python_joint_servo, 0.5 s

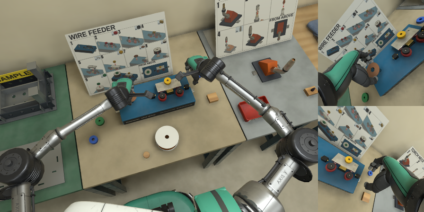R joints 78 70 -74 99 63 -60 36, 564 -342 172, 0 -1 -100, 100 -4 0, 44, tips 15 17 124, 24 76 125, 6 76 126, -10 41 66, -22 39 59. L joints 86 13 -90 81 -131 68 -116, 568 -77 137, 1 0 -100, -98 22 -1, 46, tips 15 -16 124, 24 -78 125, 7 -77 125, -10 -42 58, -22 -42 52. Torso joints 291. Camera 111 -97 986, 41 -9 -91, -28 -96 -3
right.servo_j([1.359, 1.215, -1.292, 1.734, 1.106, -1.055, 0.631])
right.gripper.move(0.044)
right.move_thumb(0.015, 0.017, 0.124)
right.move_index(0.024, 0.076, 0.125)
right.move_middle(0.006, 0.076, 0.126)
right.move_ring(-0.010, 0.041, 0.066)
right.move_little(-0.022, 0.039, 0.059)
left.servo_j([1.509, 0.219, -1.569, 1.416, -2.279, 1.184, -2.030])
left.gripper.move(0.046)
left.move_thumb(0.015, -0.016, 0.124)
left.move_index(0.024, -0.078, 0.125)
left.move_middle(0.007, -0.077, 0.125)
left.move_ring(-0.010, -0.042, 0.058)
left.move_little(-0.022, -0.042, 0.052)
torso.move(0.291)

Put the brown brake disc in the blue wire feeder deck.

right.servo_j([1.359, 1.214, -1.291, 1.733, 1.107, -1.054, 0.630])
right.move_middle(0.005, 0.077, 0.125)
right.move_ring(-0.010, 0.040, 0.065)
right.move_little(-0.022, 0.039, 0.060)
left.servo_j([1.498, 0.189, -1.575, 1.328, -2.281, 1.135, -2.066])
left.gripper.move(0.031)
left.move_thumb(0.016, -0.023, 0.123)
left.move_index(0.023, -0.074, 0.125)
left.move_middle(0.007, -0.073, 0.124)
left.move_ring(-0.011, -0.042, 0.058)
left.move_little(-0.021, -0.042, 0.052)
